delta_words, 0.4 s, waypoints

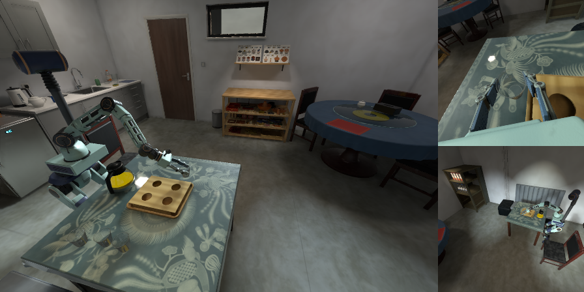R -233 714 870, 78 61 10, 13 0 -99, 63. Base. Camera 1579, 0 52 85, 100 1 0

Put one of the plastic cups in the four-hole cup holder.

R left 30 up 30 near 60 cw 5 close 1
